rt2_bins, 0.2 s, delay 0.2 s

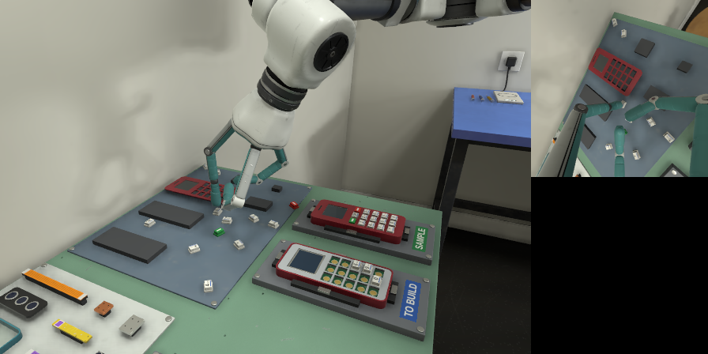R 554 148 827, 46 21 -86, -78 -37 -50, 9, tips 0 0 199, 13 8 146, -14 8 146. Base. Camera 116 402 1105, 70 -57 -43, -63 -78 -1

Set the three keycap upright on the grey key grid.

0 127 128 128 128 128 128 243 128 128 128 128 128 128 128 128 128 128 128 128
